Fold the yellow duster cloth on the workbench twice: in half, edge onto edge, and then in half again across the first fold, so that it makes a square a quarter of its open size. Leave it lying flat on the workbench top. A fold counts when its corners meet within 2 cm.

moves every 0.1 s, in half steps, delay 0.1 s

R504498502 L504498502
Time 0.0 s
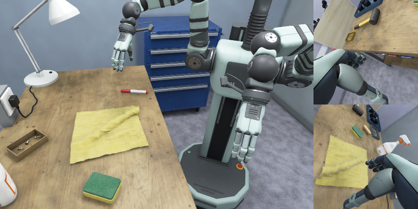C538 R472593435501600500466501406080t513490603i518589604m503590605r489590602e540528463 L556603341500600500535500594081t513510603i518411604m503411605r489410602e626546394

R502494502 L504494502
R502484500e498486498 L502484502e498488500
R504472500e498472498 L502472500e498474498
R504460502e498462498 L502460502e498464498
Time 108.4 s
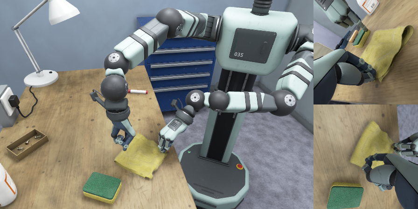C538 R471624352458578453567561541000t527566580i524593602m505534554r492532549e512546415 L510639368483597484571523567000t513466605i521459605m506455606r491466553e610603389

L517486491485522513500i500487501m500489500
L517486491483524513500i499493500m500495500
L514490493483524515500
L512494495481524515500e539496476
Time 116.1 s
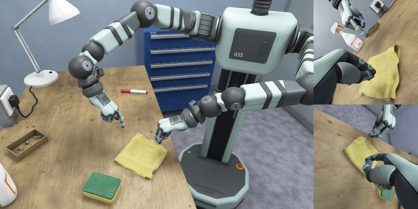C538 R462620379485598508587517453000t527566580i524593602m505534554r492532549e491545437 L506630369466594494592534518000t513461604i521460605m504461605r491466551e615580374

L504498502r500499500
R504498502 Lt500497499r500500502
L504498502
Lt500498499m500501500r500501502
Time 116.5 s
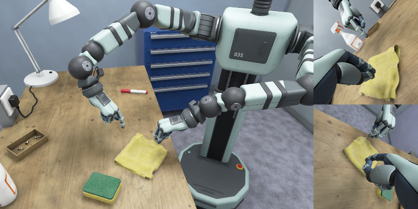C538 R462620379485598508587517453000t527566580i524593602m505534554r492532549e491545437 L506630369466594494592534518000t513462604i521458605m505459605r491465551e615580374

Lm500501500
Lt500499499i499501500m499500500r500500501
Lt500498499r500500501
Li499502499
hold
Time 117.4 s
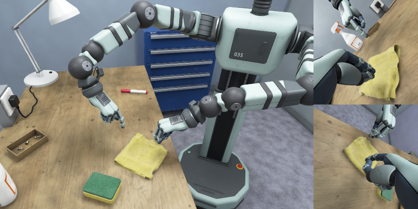C538 R462620379485598508587517454000t527566580i524593602m505534554r492532549e491545437 L506630369466594493592535518000t513462604i521457605m504459605r491466553e615580374

L522512493475490517500t500514500i501490500m501486501r500500503
L524514493473488518500t500516500i501485500m500486500
L522514495473488518500t500512500i500489499m501490500
L520514495473488516500i499494500
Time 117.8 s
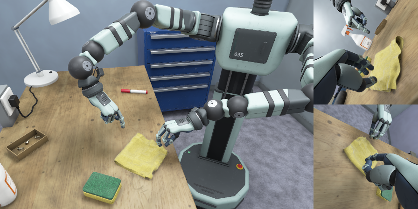C538 R462620379485598508587517454000t527566580i524593602m505534554r492532549e491545437 L510632366457586473586548517018t513476604i522446606m504445605r491466555e622586373

L522514495473488516500t500502501i498498500
L522514493471488518500
L522514493471488518500
L520514493473488518500
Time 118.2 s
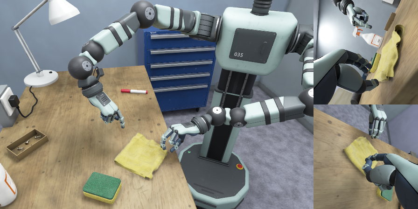C538 R462620379485598508587517454000t527566580i524593602m505534554r492532549e491545437 L514635364450572452578562512025t513479605i520442606m505442605r491466555e624590373

L516510495479490515500
hold
L504498500498498504500
hold
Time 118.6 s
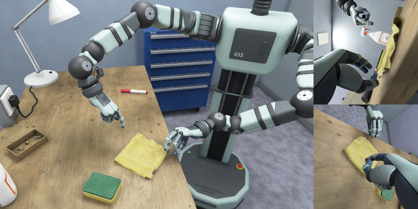C538 R462620379485598508587517453000t527566580i524593602m505534554r492532549e491545437 L516637363448562442572569509025t513479605i520442606m505442605r491466555e621594376

hold
L502496502
hold
R504496506500502500500 L502494502
R503486524498512498500 L506478500508498498500t500504500i500496500m500496500e513492491
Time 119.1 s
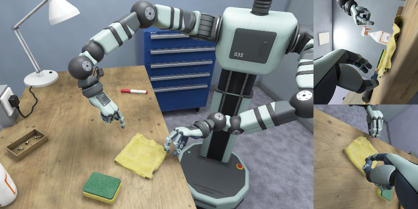C538 R462620379485598508587517453000t527566580i524593602m505534554r492532549e491545437 L516637363448562441572569509025t513479605i520442606m505442605r491466555e621594376

R503476544494522496500 L512458497516496495500t500507500i500492500m500492500e527480480
R505470556492526494500 L525446491520496493500t500510500i500490500m500490500e542470470
R505470556492528492500 L533446484522498493500t500511500i500490500m500489500e552470469
R503470556494528492500e492462568 L535446476524500493500e556474473
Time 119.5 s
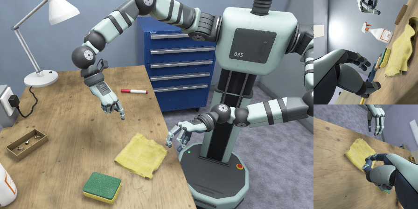C538 R462616388490599506579512439000t527566580i524593602m505534554r492532549e490536445 L519629361452571448574565519041t513487605i520433606m505433606r491466555e626590372

R503470554494526494500 L534448474525500491500e551474479
R503472552494526494500 L535448476525498489500e543478484
R503472554494528494500 L535448478523498489500e533480488
R503470556494528494500 L535448476523498491500e527476490
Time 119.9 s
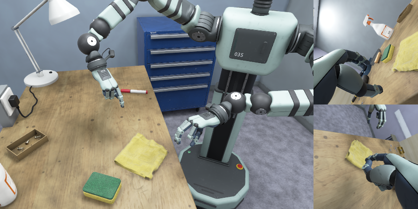C538 R462610399496600503565505424000t527566580i524593602m505534554r492532549e489528460 L526617356457582462577555531052t513493605i520429606m505428606r491466555e638585367

R503472552494524494500 L533454478523498491500e514476493
R502484532496516496500 L523472485514500493500
R503494510 L510492495506500496500
hold
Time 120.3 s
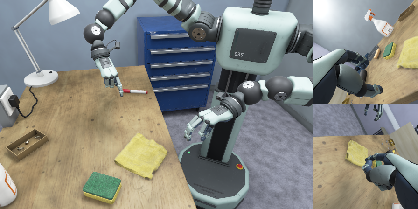C538 R462605408500600500553500415000t527566580i524593602m505534554r492532549e491523473 L532610353461588472580547538052t513493605i520429606m505428606r491466555e642580366

hold
hold
hold
R502496504 L504498506
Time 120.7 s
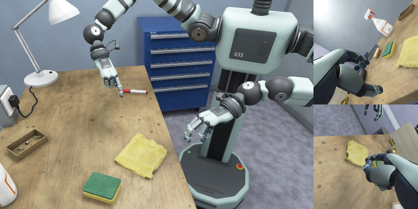C538 R462606407500600500553500415000t527566580i524593602m505534554r492532549e491523473 L532610352461588473580547538052t513493605i520429606m505428606r491466555e642580365

hold
hold
hold
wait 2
R504496502
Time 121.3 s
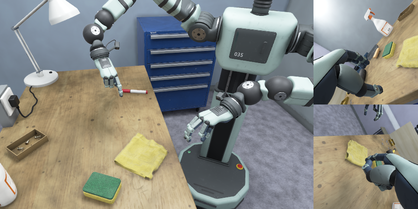C538 R462605407500600500553500415000t527566580i524593602m505534554r492532549e491523473 L532610352461588473580547538052t513493605i520429606m505428606r491466555e642580365

hold
hold
hold
hold
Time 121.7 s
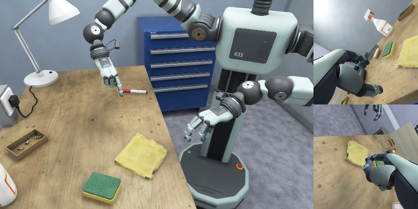C538 R462605408500600500553500415000t527566580i524593602m505534554r492532549e491523473 L532610353461588473580547538052t513493605i520429606m505428606r491466555e642580365

hold
hold
hold
hold
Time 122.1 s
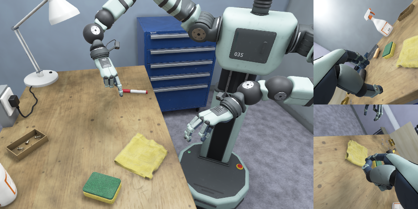C538 R462605408500600500553500415000t527566580i524593602m505534554r492532549e491523473 L532610353461588473580547538052t513493605i520429606m505428606r491466555e642580365

done
